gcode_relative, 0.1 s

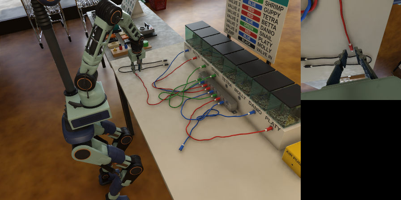R 351 266 50, -4 33 -94, -99 -12 0, 30. Base. Camera 71 -1128 929, 19 75 -63, 94 -32 -10

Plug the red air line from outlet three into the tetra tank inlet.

G91 G1 X-0.8 Y-0.7 Z-3.8 A0.0 B0.0 C0.5 S29.6
